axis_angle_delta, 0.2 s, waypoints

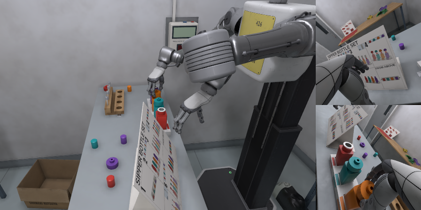R 483 -263 149, -1 0 -100, 77 64 -1, 44, tips 13 20 134, 25 79 135, 6 81 135, -11 44 64. L 403 139 207, 0 0 -100, -94 -34 0, 104, tips 9 10 133, 25 -112 135, 6 -113 135, -11 -113 131. Base. Camera 623 790 696, -12 -85 -51, -99 14 1

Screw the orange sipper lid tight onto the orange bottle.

right position: 0.0 0.0 -0.1; rotation: -0.02 -0.01 -1.00 26.0; gripper: 2.9; thumb: 0.1 1.6 -0.3; index: -0.1 -0.8 -0.1; middle: 0.0 -0.9 -0.2; ring: 0.0 0.1 -0.3
left position: 0.0 0.0 0.0; thumb: 0.0 0.0 0.0; middle: 0.0 0.0 0.0; ring: 0.0 0.0 0.0
base: 0.0 0.0 0.0
